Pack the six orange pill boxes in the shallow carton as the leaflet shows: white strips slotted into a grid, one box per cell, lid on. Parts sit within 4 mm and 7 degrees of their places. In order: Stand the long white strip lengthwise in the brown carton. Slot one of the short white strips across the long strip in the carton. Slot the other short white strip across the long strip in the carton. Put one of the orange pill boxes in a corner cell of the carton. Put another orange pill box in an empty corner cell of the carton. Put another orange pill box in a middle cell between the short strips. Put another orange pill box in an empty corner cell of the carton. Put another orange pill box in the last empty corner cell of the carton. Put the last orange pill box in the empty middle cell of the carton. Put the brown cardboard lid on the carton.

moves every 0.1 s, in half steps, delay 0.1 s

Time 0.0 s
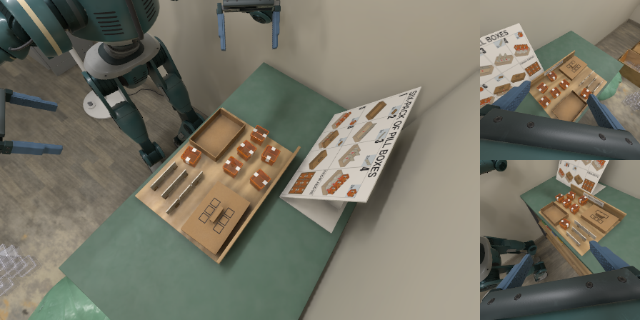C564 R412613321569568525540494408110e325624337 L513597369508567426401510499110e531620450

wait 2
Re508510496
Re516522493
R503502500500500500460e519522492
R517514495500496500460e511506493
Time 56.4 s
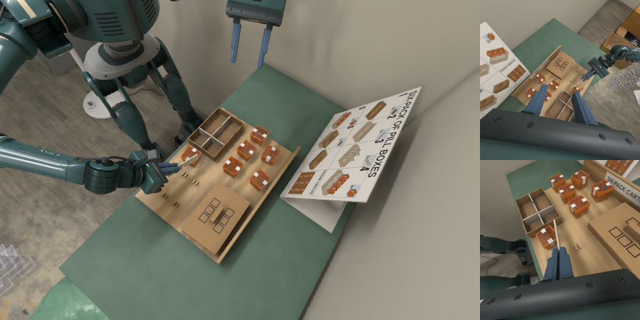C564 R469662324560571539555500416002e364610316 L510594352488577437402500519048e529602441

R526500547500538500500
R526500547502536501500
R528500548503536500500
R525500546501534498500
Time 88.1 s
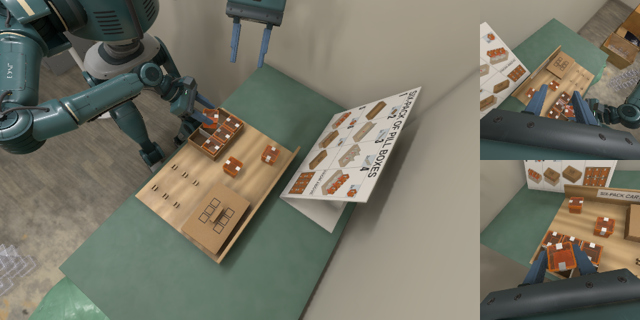C564 R492654366574566491487501401049e400612319 L510594352488577437402500518048e528603441

R517500529498538499500
R517502527498538499500
R517502527500536500500
R516502525500534500500
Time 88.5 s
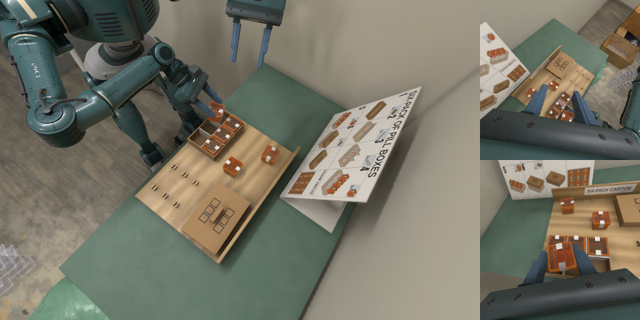C564 R496654372569566470459501409049e417616327 L510594352488577437402500518048e528603441

R512504523500530500500e559506545
R509508518500524500500e547494538
R505512509498514499500e528492523
R502514504498506499500
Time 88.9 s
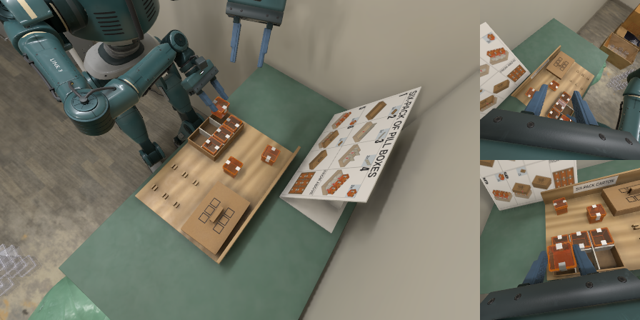C564 R498655376562566458443502418049e426616334 L510594352488577437402500519048e529602441

hold
hold
hold
hold
hold
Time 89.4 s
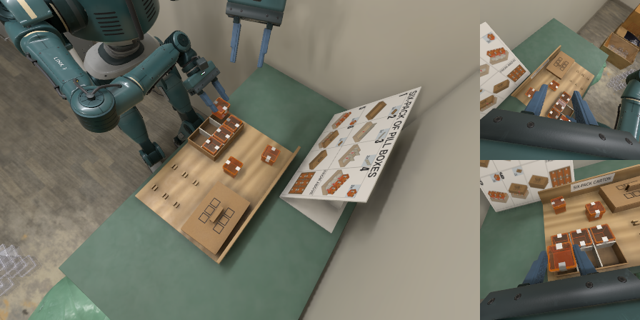C564 R498657376561566456441502420049e427616335 L510594352488577437402500518048e528603441

R500514500
R500528500
R499542502
R499546502
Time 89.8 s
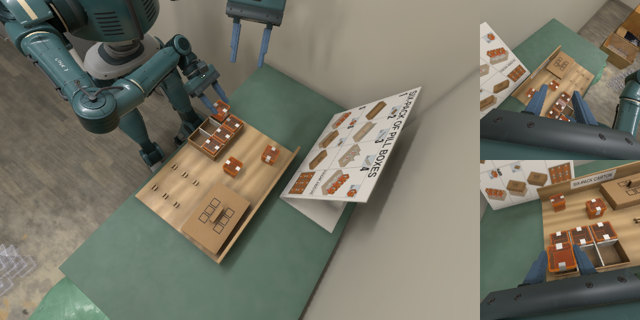C564 R499662376561566456441502420049e427619336 L510594352488577437402500518048e529603441

R497544500e503506505
R498538499e509488508
R500520500e506486502
R500506500500500500500
